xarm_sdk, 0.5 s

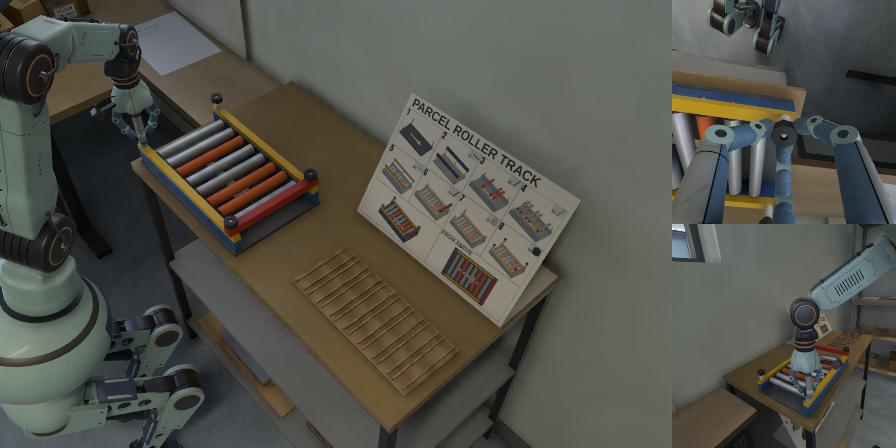R 243 260 94, -1 0 -100, 9 100 0, 23, tips 0 -20 145, 18 10 145, -15 8 144. Base. Camera 155 -1009 1108, 28 60 -75, 90 -43 0
arm.set_servo_cartesian([243.2, 260.3, 93.9, -179.8, -0.4, 175.0])
arm.set_gripper_position(137)
arm.move_thumb(0.0, -20.4, 145.0)
arm.move_index(18.1, 9.7, 145.5)
arm.move_middle(-15.4, 8.4, 144.2)
base.move(0.0, 0.0, 0.0)

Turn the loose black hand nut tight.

arm.set_servo_cartesian([242.7, 257.9, 95.6, -179.7, -0.3, 107.4])
arm.set_gripper_position(49)
arm.move_thumb(0.0, -9.4, 139.7)
arm.move_index(2.0, 1.7, 137.0)
arm.move_middle(-3.5, 1.4, 137.8)
base.move(0.2, -0.1, 0.0)
